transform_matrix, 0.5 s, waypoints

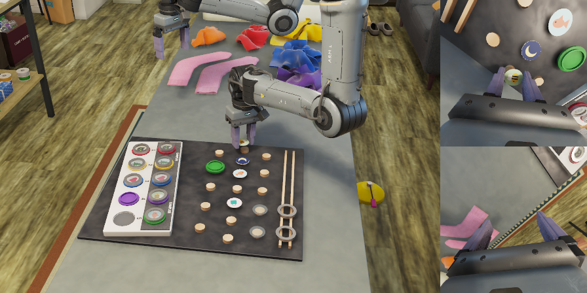R 490 -188 238, 0 0 -100, 57 82 0, 94. L 239 24 49, 0 0 -100, 84 54 0, 38. Base. Camera 120 1257 859, 13 -82 -56, -99 -15 -1
right matrix: -0.819 0.574 -0.001 0.490 0.574 0.819 0.000 -0.188 0.001 -0.001 -1.000 0.238; gripper: 0.094
left matrix: -0.542 0.841 0.002 0.239 0.841 0.542 0.002 0.024 0.000 0.002 -1.000 0.049; gripper: 0.038
base: 0.000 0.000 0.000

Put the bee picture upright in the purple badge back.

left matrix: -0.393 0.919 0.000 0.344 0.919 0.393 0.004 0.132 0.003 0.002 -1.000 0.073
